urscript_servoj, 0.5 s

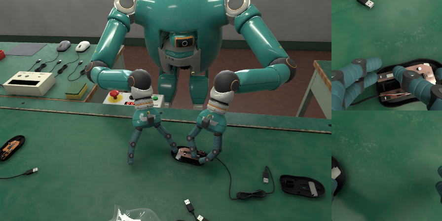R joints 79 31 -39 91 -146 79 -64, 659 -23 779, 55 23 -80, 48 -87 8, 126, tips 0 -75 145, 12 74 147, -12 74 147. L joints 76 48 -36 96 -129 74 -64, 657 124 788, 50 -27 -82, -43 -90 3, 16, tips 0 16 145, 12 -14 146, -12 -19 147. Torso joints 360. Camera 1117 122 1354, -75 -15 -64, -16 99 -5
servoj([1.3863, 0.5453, -0.6752, 1.5869, -2.5446, 1.3791, -1.1106]) # right
rq_move(0) # right
set_thumb([0.000, -0.075, 0.145]) # right
set_index([0.012, 0.074, 0.147]) # right
set_middle([-0.012, 0.074, 0.147]) # right
servoj([1.3256, 0.8328, -0.6317, 1.6708, -2.2548, 1.2888, -1.1156]) # left
rq_move(223) # left
set_thumb([0.000, 0.016, 0.145]) # left
set_index([0.012, -0.014, 0.146]) # left
set_middle([-0.012, -0.019, 0.147]) # left
set_torso([0.360])

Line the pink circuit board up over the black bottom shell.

servoj([1.3870, 0.5429, -0.6822, 1.5820, -2.5517, 1.3803, -1.1108]) # right
set_thumb([0.000, -0.075, 0.146]) # right
servoj([1.3431, 0.8312, -0.6499, 1.6740, -2.2587, 1.3066, -1.1347]) # left
rq_move(253) # left
set_thumb([0.000, 0.014, 0.145]) # left
set_middle([-0.012, -0.014, 0.146]) # left
